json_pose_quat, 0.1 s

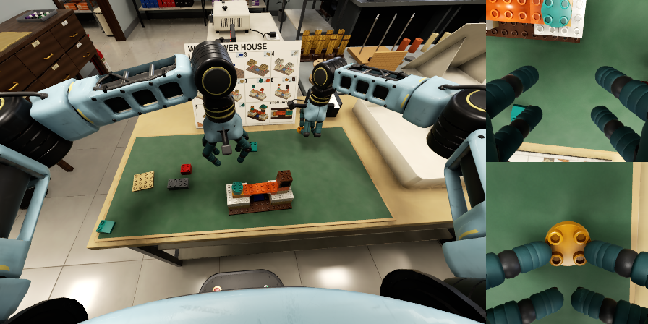R 589 -272 62, 1 0 -100, 99 -16 1, 20, tips 19 -17 109, 19 19 110, -19 10 106, -19 -10 106. L 421 13 166, 0 -4 -100, -10 99 -4, 42, tips 19 29 131, 19 -29 131, -19 -29 131, -19 29 131. Base. Head -4 54. Camera 128 -6 535, 58 -4 -81, -7 -100 0
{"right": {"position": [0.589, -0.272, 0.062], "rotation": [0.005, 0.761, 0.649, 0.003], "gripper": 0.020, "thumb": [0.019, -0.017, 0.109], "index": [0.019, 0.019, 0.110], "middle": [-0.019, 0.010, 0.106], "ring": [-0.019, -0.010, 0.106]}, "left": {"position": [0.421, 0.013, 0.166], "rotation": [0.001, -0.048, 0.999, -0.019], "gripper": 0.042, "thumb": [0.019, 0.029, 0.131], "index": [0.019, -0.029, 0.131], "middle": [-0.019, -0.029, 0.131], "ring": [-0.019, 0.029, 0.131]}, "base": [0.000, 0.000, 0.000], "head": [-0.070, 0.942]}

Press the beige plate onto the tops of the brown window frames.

{"right": {"position": [0.545, -0.218, 0.088], "rotation": [0.001, 0.630, 0.777, 0.000], "gripper": 0.005, "thumb": [0.019, -0.013, 0.107], "index": [0.019, 0.012, 0.106], "middle": [-0.019, 0.011, 0.107], "ring": [-0.019, -0.011, 0.107]}, "left": {"position": [0.432, 0.087, 0.152], "rotation": [0.002, -0.061, 0.998, -0.010], "thumb": [0.019, 0.028, 0.131], "middle": [-0.019, -0.028, 0.131]}}
